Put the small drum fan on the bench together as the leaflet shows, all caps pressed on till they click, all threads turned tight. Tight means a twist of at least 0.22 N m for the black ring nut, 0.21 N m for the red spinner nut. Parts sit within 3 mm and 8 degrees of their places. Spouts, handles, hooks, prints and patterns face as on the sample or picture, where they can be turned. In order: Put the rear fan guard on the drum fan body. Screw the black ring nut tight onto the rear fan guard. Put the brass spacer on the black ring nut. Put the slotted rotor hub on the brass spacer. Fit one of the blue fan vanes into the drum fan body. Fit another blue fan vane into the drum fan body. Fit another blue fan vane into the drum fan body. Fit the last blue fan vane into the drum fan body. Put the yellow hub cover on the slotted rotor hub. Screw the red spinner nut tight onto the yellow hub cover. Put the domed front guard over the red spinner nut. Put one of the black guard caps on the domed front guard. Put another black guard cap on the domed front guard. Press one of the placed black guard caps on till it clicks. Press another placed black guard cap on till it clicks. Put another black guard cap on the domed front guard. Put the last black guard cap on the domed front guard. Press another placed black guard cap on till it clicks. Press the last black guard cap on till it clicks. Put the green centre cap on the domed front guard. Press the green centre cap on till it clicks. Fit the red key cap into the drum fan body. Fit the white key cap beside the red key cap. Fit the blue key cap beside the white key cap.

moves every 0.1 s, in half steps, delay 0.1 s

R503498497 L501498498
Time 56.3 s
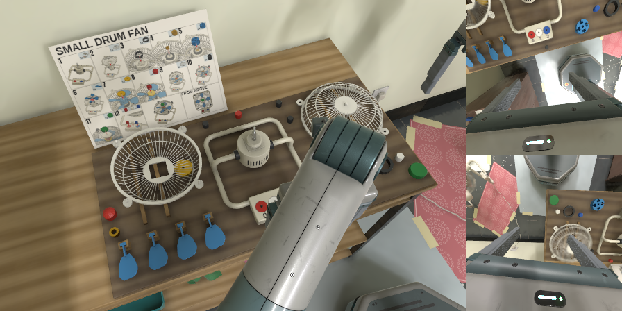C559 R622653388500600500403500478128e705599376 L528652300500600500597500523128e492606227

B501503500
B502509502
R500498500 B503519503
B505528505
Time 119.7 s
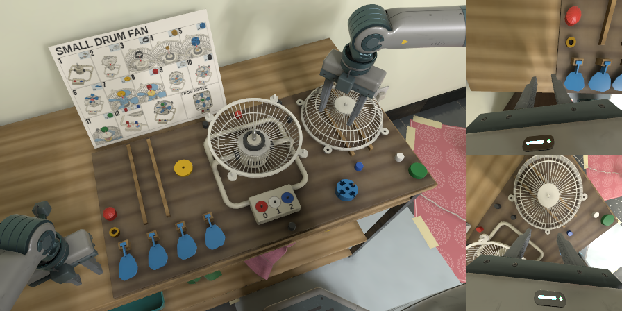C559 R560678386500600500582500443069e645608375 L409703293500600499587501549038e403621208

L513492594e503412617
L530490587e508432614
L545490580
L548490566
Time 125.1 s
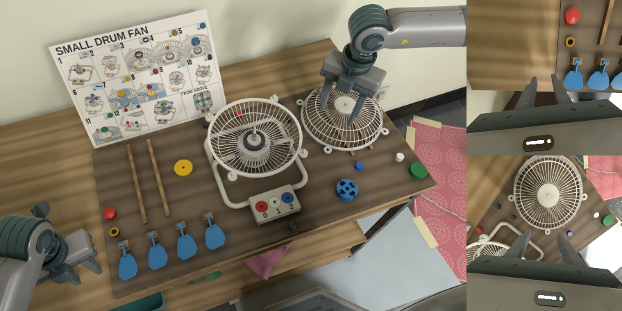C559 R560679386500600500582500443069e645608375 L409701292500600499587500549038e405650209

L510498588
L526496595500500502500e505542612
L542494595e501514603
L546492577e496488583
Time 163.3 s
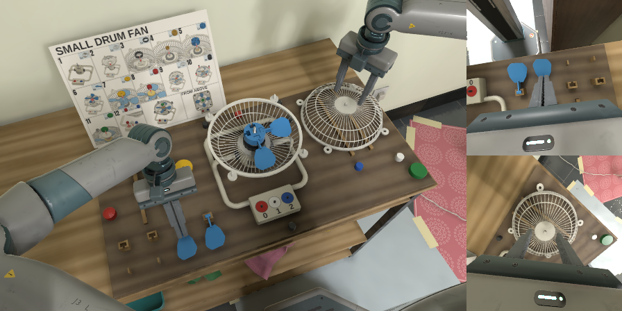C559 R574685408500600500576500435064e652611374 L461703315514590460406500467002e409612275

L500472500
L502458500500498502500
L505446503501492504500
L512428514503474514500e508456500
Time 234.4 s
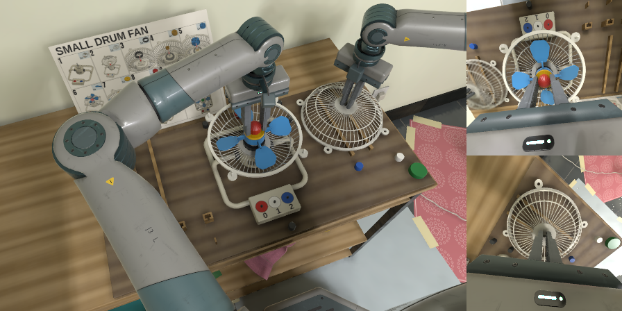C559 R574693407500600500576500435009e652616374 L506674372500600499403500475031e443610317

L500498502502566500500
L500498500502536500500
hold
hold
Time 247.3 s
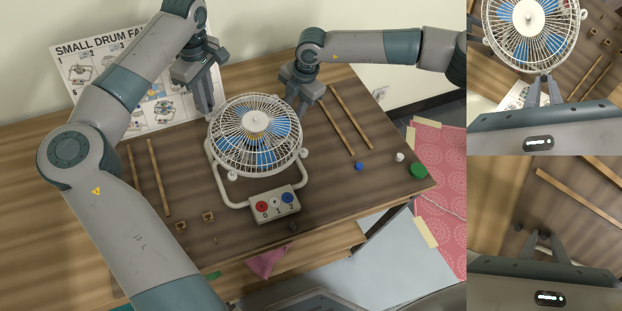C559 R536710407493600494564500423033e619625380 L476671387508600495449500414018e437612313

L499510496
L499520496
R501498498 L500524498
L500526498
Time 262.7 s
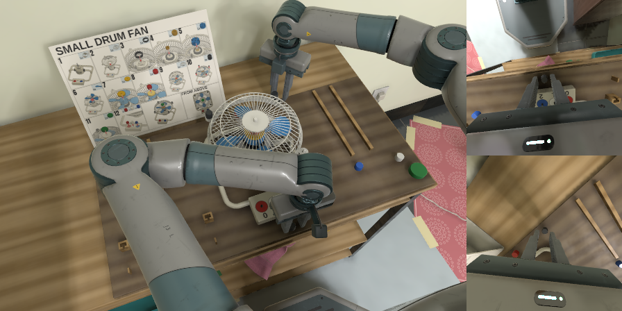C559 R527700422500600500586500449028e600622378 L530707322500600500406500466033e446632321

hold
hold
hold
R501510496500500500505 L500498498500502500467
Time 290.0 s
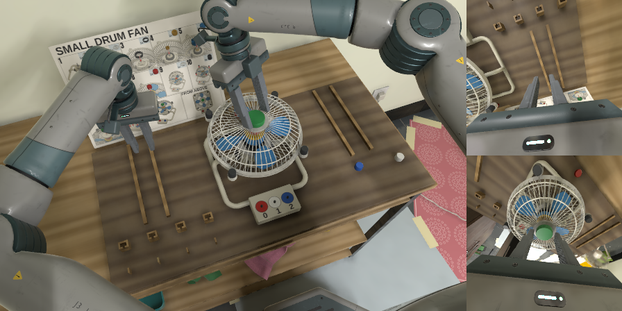C559 R508662373526594478565500576054e573597364 L438678362500600501402500483027e412619281

R539494525
R537504526
R524510515
R512512507
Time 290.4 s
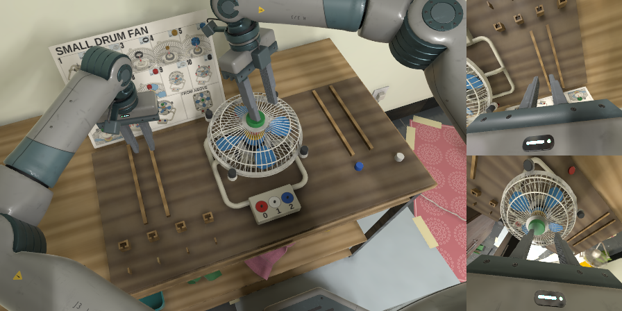C559 R513660376526594478565500576054e577596366 L438678362500600501402500483027e412619281

hold
hold
hold
hold
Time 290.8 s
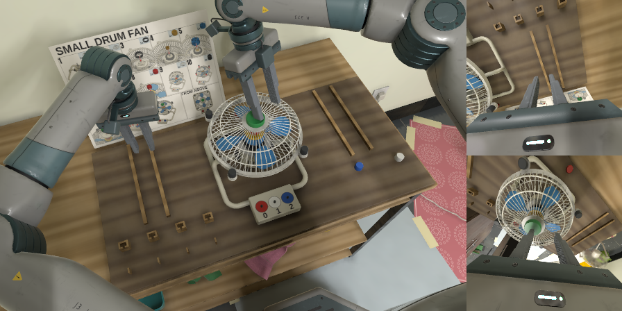C559 R514661378525594478565500576055e578597367 L438678362500600501402500483027e412619281

R505510497
R507516496
R509522494
R511528493
R513534493501498498500
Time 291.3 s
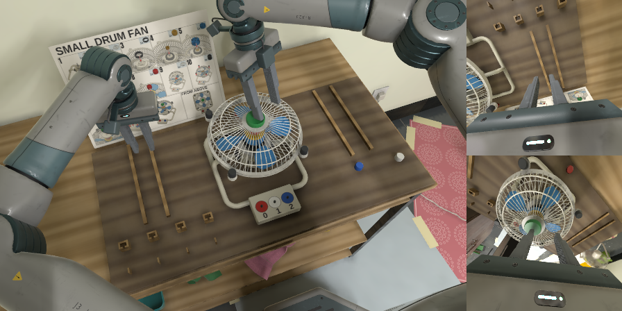C559 R514661377524594477565501576054e579597367 L437678362500600501402500483027e412619281

R513538493
R513538493
hold
R511528493
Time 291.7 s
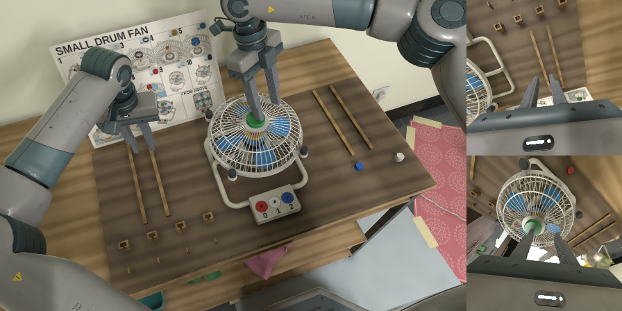C559 R514661377522595477566503575054e581597368 L438678362500600501402500483027e412619281

R507520496
R503510497
R502504500
R502502500
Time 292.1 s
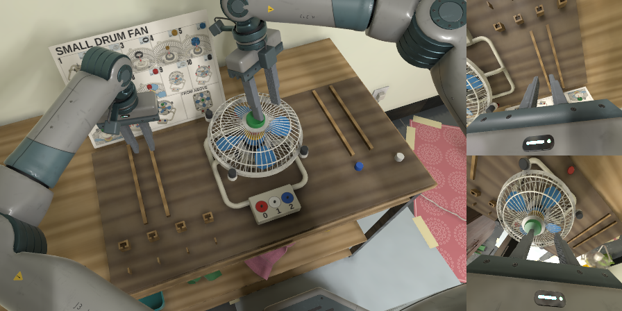C559 R514661377523595477565503576054e580597368 L438679362500600501402500483027e412619281

hold
hold
hold
R500488500 L511502512500498500508
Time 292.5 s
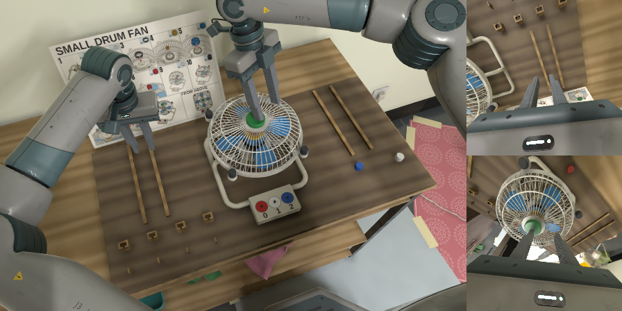C559 R514661377525594477565501576054e579597367 L438678362500600501402500483027e412619281

R503474503e486476487 L520506530
R532462502e516454492 L537514559498496499500
R568464501502496500500 L551518582496494499500
R610490495 L568526600496494499500
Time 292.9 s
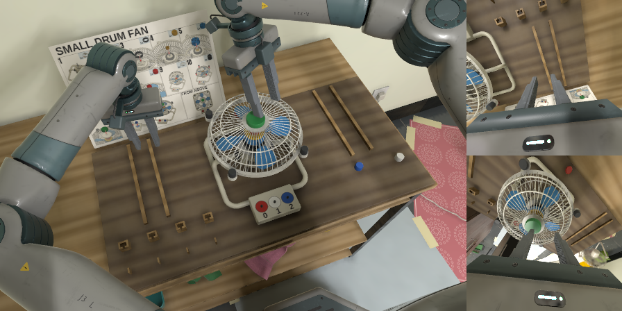C559 R515658378526594478565500576054e579593366 L440680367501600500402501481035e414619286

R636518493500494500500 L580530614496492501500
R646544488498494500500 L591534615498492500500e608512619
R645558486498492500500 L598536610498492500500
R643566485498492500500 L607536599498492500500
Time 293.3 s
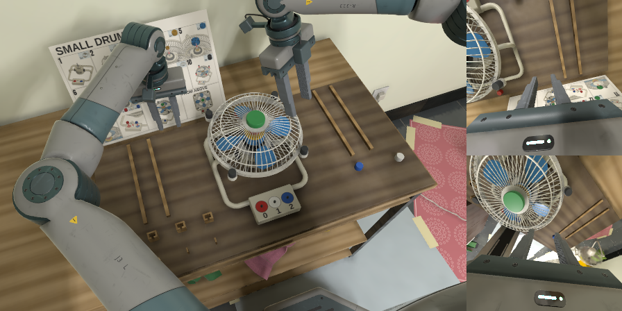C559 R536659378526594480562499578054e601589371 L452685386502600496403501477035e429621306

R639570486500492500500e630530515 L615538589498492499500
R637572486500494498500e622532509 L626540576498492499500
R637574488500494498500e618534501 L631540564498492500500
R635576487498494499500e614538496 L628538548498492500500
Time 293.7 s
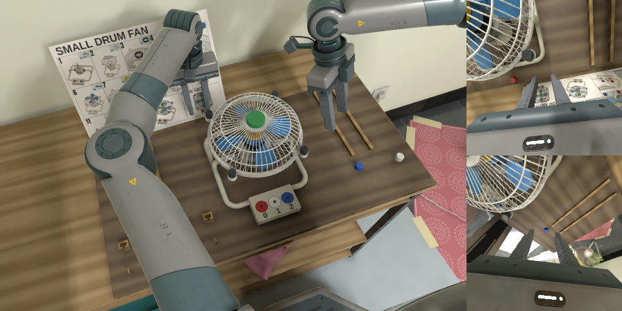C559 R560671376527594481558500581054e625593374 L471692403503600494404501472035e451625324

R635576487498492500500e615542490 L618534534498492500500
R635574487500492500500e616552485 L592526522498494500500
R630574486500492500500e617564481 L565516513
R623570488500494498500 L534508506
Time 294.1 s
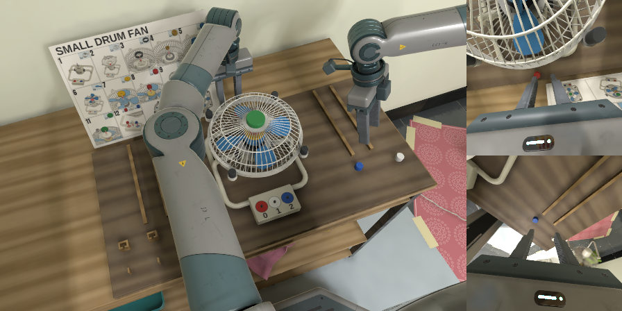C559 R584685375528594481555500584054e646600373 L492698411503600492405500468035e470628333

R611562489500494498500
R586548491
R560532491
R532516494
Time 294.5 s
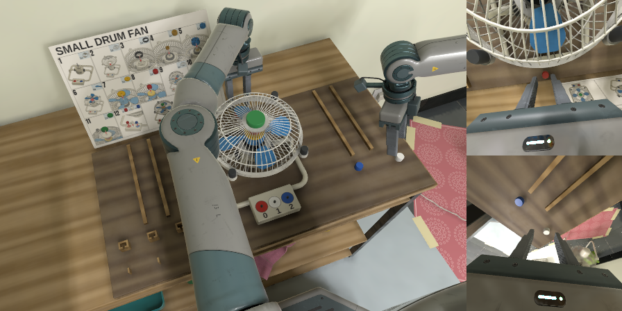C559 R604697374529594482552500586054e664609368 L496700413503600492406500467035e475629335

hold
hold
hold
hold
hold
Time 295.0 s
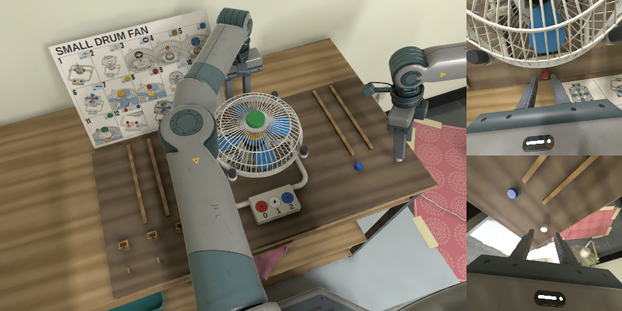C559 R608699373529594482552500586054e668611367 L496700413503600492406500467035e475629335

R498498499 L497498495
R495498497 L496498493
hold
hold
hold
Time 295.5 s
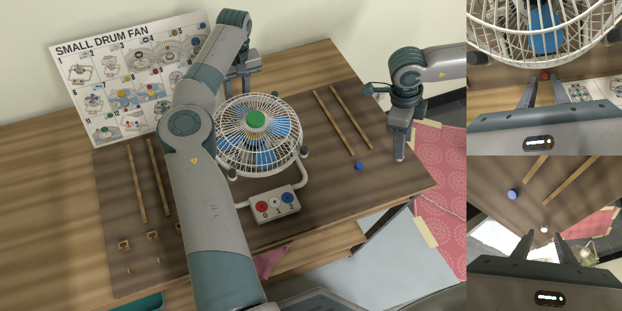C559 R608699373529594482552500586054e668611367 L496700412503600492406500467035e474629334

hold
L499510496
L497522497
L497536495
L499542494
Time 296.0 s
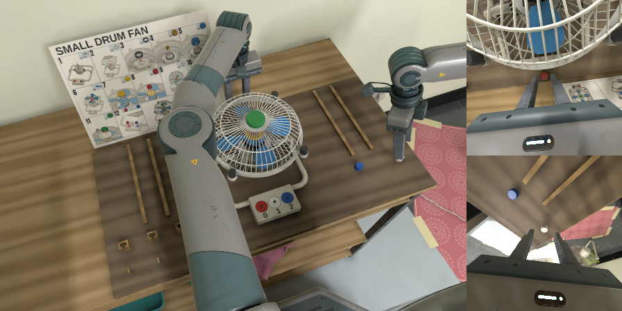C559 R608699373529594482552500586054e668611367 L496702412503600492406500467035e474630334

L500538494
L500532494
hold
L499506496
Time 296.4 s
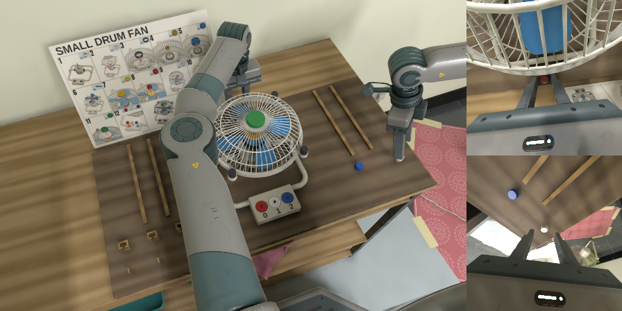C559 R608699373529594482552500586054e668611367 L496709412503600492406500467035e474635334

hold
L499498496500498500500
hold
hold
R501508496500498500482 L499498496500500500464
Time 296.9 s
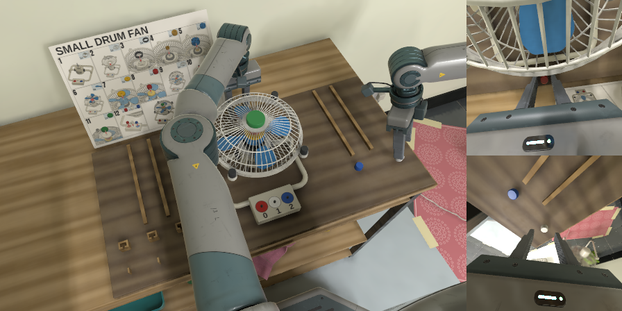C559 R608699373529594482552500586054e668611367 L496709412503600492406500467035e474635334

R505522495
R510536491
R512542491 L499496496
R510538489 L499480496
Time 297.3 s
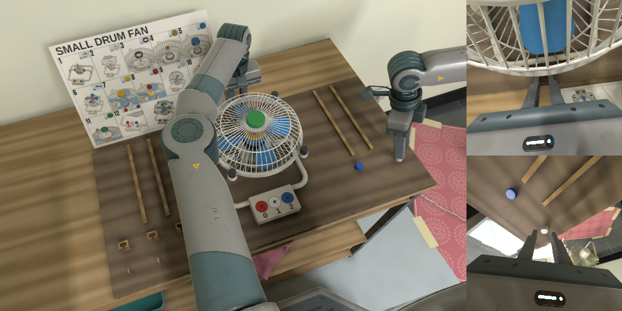C559 R609703373529594483551500586036e668612367 L496710412503600491406500467021e474635334

R508530490 L496458499502498500500
R504516493 L488424501502488500500
L478394501500478502500
L466368502500464502500e500428498
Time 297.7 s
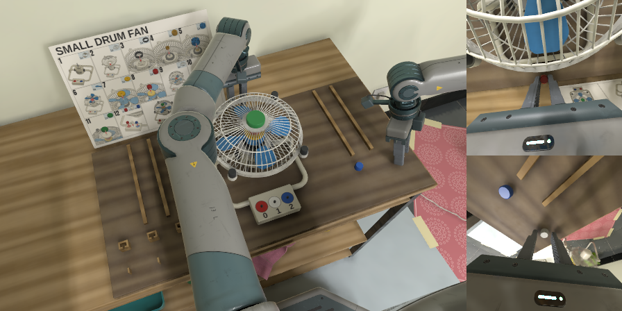C559 R611709372529594482551500586036e669616367 L495704412503600492406500465021e473632334

Re493496504 L457354501501452504500e501416498
L449350494503442503500e488414495
L442352484503436503500e476416485
L434366459503432503500
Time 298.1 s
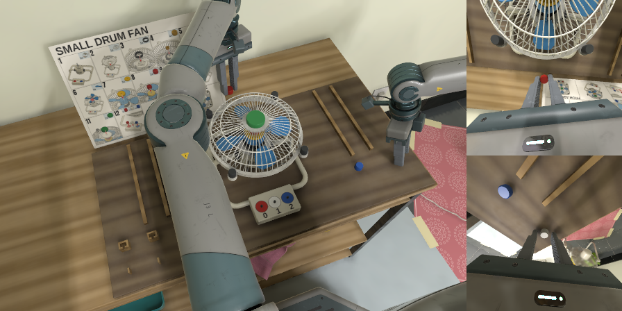C559 R611709372529594482551500586036e669615367 L489680413503600494419499441021e470618333

L429384429501428504500
L426418401500428502500
L427446382500432502500
L434472368500436500500e361492399
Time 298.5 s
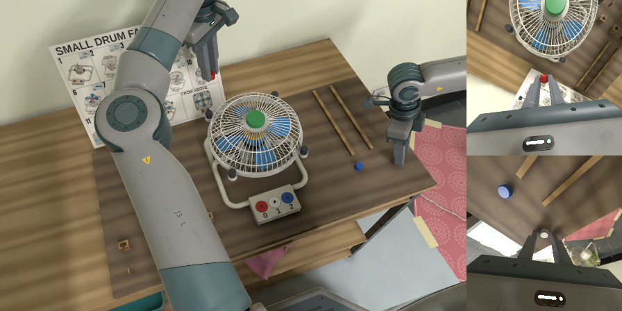C559 R611709372529594482551500586036e669615367 L477659403502600497451499413021e454606323

L442486358500436500500e370496392
L460496347500434500500e381500388
L481500342500432500500e399502391
L512502340500432498500e417502399
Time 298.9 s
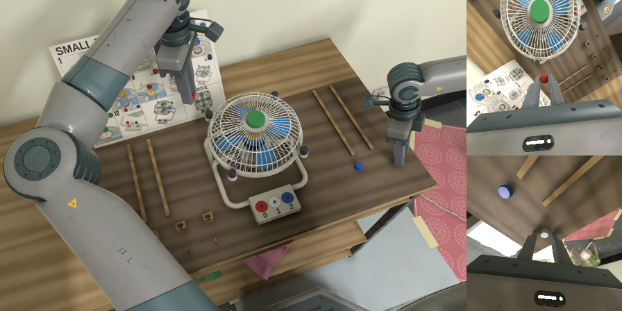C559 R611709372529594482551500586036e669615367 L467655379502600500488500401021e430604304

L538500346500432498500e437496415
L567500355500432498500e460490438
L588504367500434498500e481482464
L606516381499434496500e497480486
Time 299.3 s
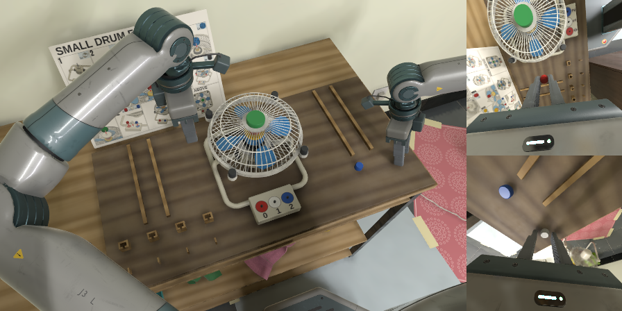C559 R611709371529594483551500586036e669615367 L472655353502600503530502405021e417603287

L615532393501432496500
L614562414500428494500
L610590435500424494500
L594618464500426494500
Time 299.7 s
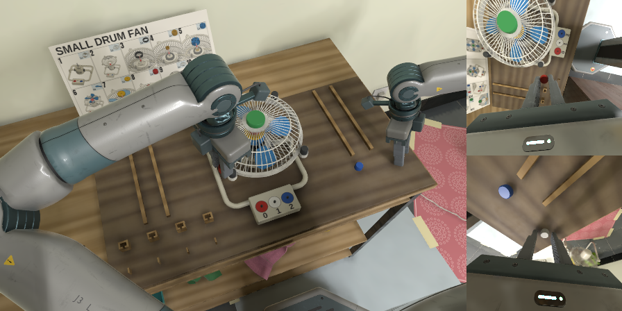C559 R611709371529594483551500586036e669615367 L491660335501600506566504425021e418599286

L581634486502430493500
L565636504502436493500
L552628512502444493500
L536602514503456495500e528564545
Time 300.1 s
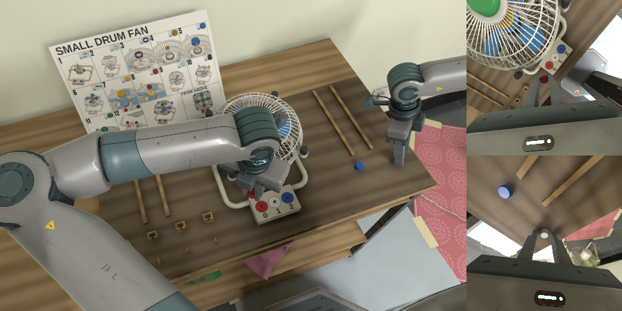C559 R611709372529594483551500586036e669615367 L505682331501600507592502460021e425608299

L525574510503470497500
L514542507503482497500
hold
hold
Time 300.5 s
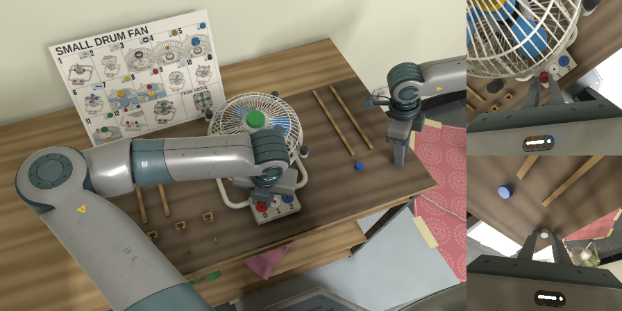C559 R611709372529594483551500586036e669615367 L511697334502600508598500481021e429617305

hold
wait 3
L500498500
hold
hold
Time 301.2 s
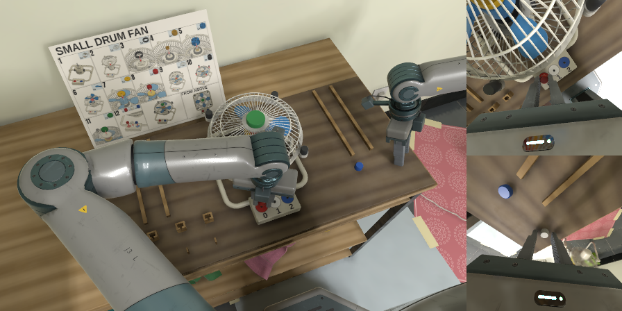C559 R611709372529594483551500586036e669615367 L511698334502600509598499482021e429618305

hold
R500498498500500500464 L500500494
L500504492
L498508492
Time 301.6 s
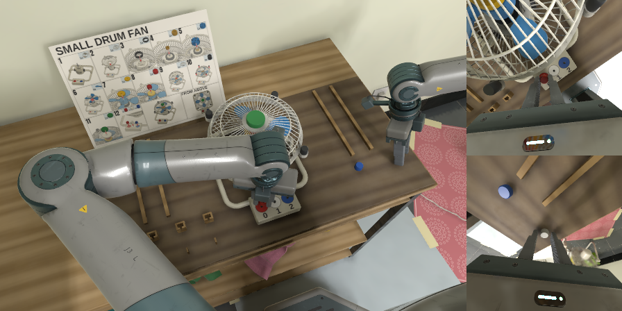C559 R611709372529594483551500586021e669615367 L511698334502600509598499482021e429618306

L499512494
L499514496
L500516498
L500516498
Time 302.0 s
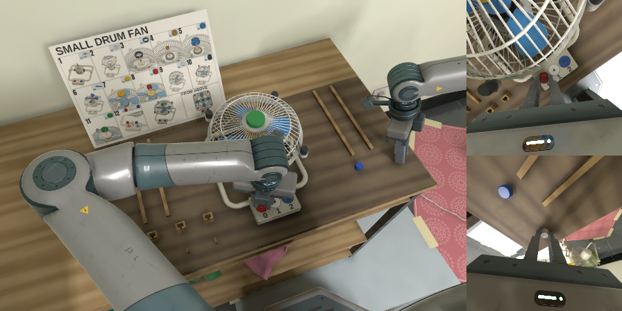C559 R611709372529594482551500586021e669615367 L511700333502600509598499482021e429619305

L500516498
hold
hold
hold
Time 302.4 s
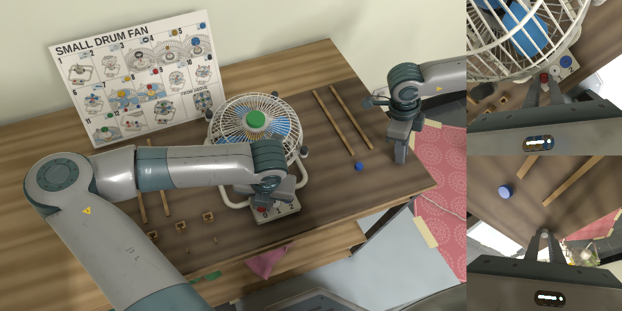C559 R611709372529594482551500586021e669615367 L511703333502600509598500482021e429622306

hold
L500504498
L500510498
L500514498
L498518499
L500518498
L500516498
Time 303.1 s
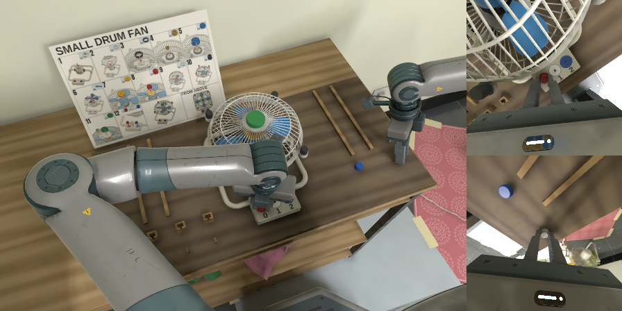C559 R611709371529594483551500586021e669615367 L511703333502600509598500482021e429622306

L500504498
L501494498
L501492498
hold
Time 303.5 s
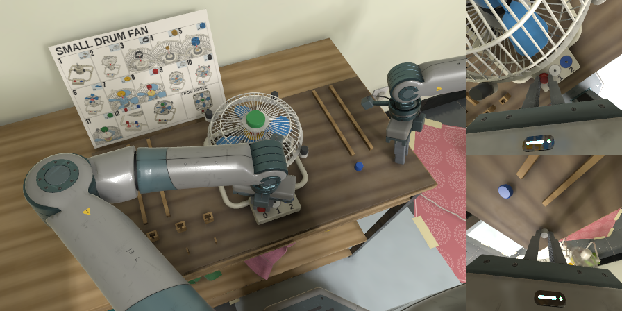C559 R611709372529594482551500586021e669615367 L511703333502600509598500482021e429622306

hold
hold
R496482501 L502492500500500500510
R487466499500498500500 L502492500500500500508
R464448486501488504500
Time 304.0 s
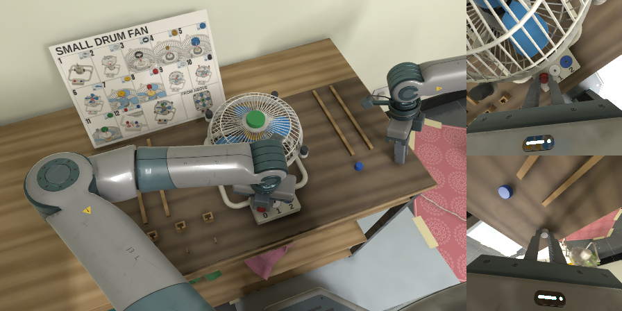C559 R611708372529594482551500586021e669615367 L511703333502600509598500482026e429622306

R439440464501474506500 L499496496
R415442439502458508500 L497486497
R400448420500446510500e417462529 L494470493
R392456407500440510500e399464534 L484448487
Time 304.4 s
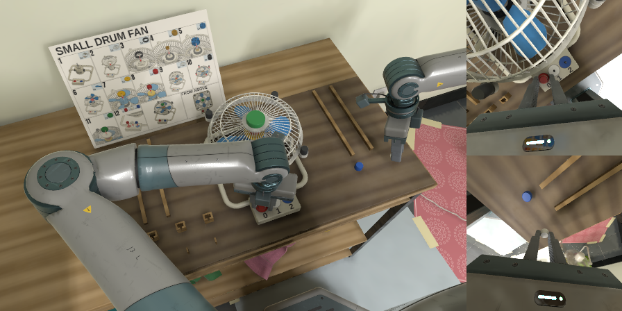C559 R602699367528595487539500592021e663610369 L511701333502600509598500482029e429621306

R391460402500436508500e381464534 L468432481
R385464405500434508500e361466531 L439420472498500500500
R381472410501434506500 L414420462496502501500
R371480423501432504500 L393420461494500501500
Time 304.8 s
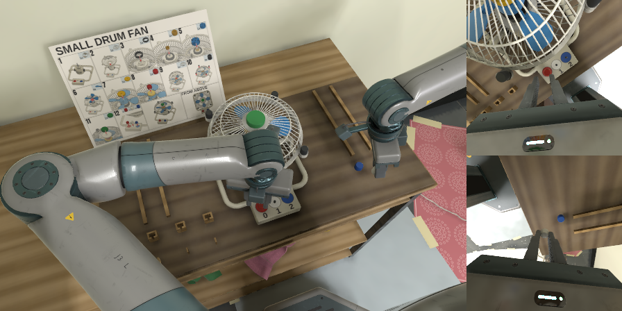C559 R583692351526596499501501600021e643603374 L506691331502600509598500482029e425614300

R364488433502430501500 L382426466494500501500e428466378
R358500451502428500500 L377428479494500501500
R353508465504428499500e323504485 L374432490492500502500
R353520483505430497500e335512475 L375432503
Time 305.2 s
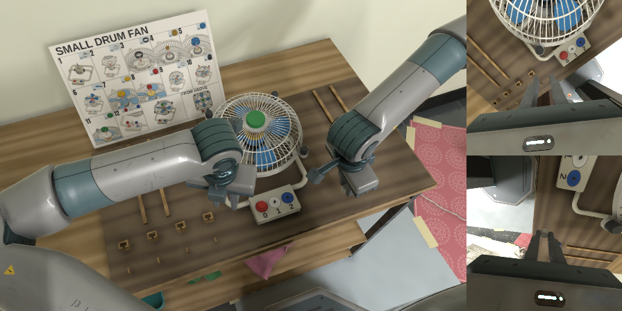C559 R560689338524597511460499592021e611600376 L486678325502600506598499482029e412607279

R354526495507434496500e350516470 L377434510495500503500
R363530505507440494500 L386440514495500503500
R379528512507446494500 L399448517
R406524513505458495500 L423460515497500503500
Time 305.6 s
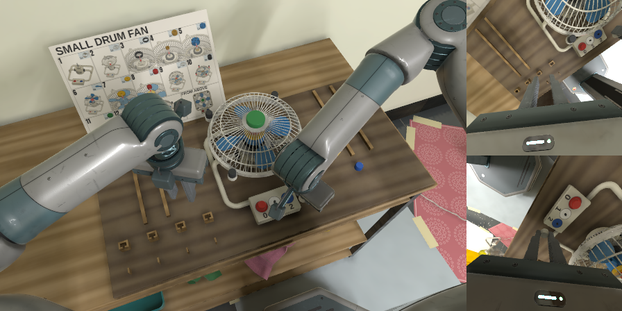C559 R534694336520595523427499568021e583602370 L464666325501600502598499481029e406606262

R437516512503472497500 L447472511
R467508506502484500500 L472482505
hold
R500500500
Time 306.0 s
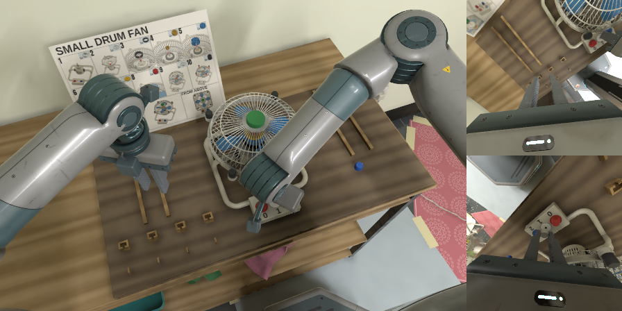C559 R520697337518594529414500552021e572605366 L452661327501600500598499481029e405606258

hold
hold
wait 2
R504498499 L506498499
R506498500 L506498500
